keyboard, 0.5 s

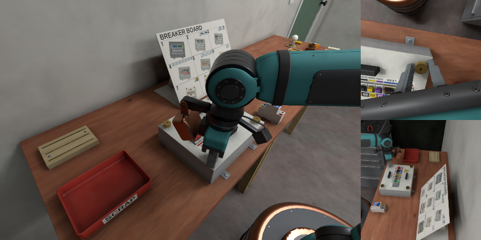R 97 376 289, 0 100 0, -40 0 -92, 32. Base. Camera 460, 2 66 75, 100 -3 0

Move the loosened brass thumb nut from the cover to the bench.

> w1 e50
